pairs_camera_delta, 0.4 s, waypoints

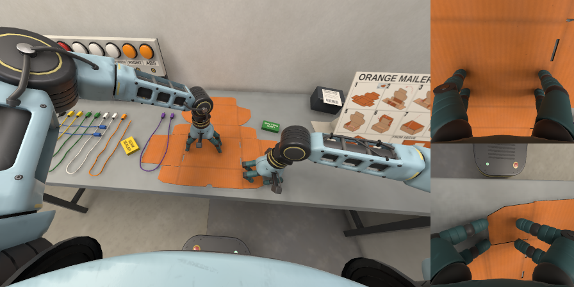R 149 127 532, -21 58 79, -98 -17 -13, 36, tips 19 -26 111, 19 26 111, -19 26 111, -19 -26 111. L -47 11 603, 0 60 80, -100 -5 4, 112, tips 19 67 131, 19 -66 131, -19 -66 131, -19 67 131. Base. Head 4 53. Camera 501, 0 -60 -80

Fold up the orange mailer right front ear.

R: position x=-8 y=-4 z=-3 rotation rx=+0.0 ry=+0.0 rz=+0.0 grip=-1 thumb thumb_x=+0 thumb_y=+0 thumb_z=+0 index index_x=+0 index_y=+0 index_z=+0 middle middle_x=+0 middle_y=+0 middle_z=+0 ring ring_x=+0 ring_y=+0 ring_z=+0 | L: position x=-1 y=+4 z=+7 rotation rx=-0.2 ry=+0.0 rz=+0.1 grip=-10 thumb thumb_x=+0 thumb_y=-3 thumb_z=+2 index index_x=+0 index_y=+1 index_z=+1 middle middle_x=+0 middle_y=+1 middle_z=+1 ring ring_x=+0 ring_y=-3 ring_z=+2 | base forward=+0 left=+0 turn_left=+0.0 | head pan=+0.1 tilt=+0.0
